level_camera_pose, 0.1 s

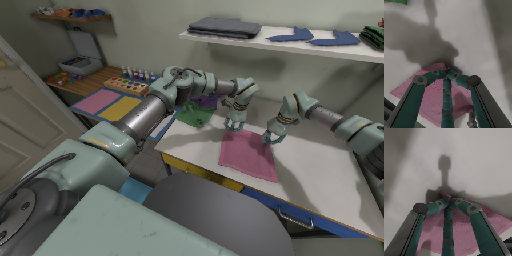R 391 539 393, 0 100 0, -29 0 -96, 4, tips 0 -9 146, 7 5 147, -11 7 146. L 212 510 453, 2 100 4, 38 -4 92, 5, tips 0 8 147, 10 -7 147, -9 -7 147. Base. Head 22 48. Camera 1319, 0 75 67, 100 0 0
R598635348500600500471500404004t500500500i500500500m500500500 L553627363502600504538496592005t500500500i500500500m500500500 B500500500 E500500

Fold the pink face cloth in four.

R600633347500600500464500407017t500522487i476484480m525485482 L554630366501600501538498592021t500477485i473517479m527517479 E499500
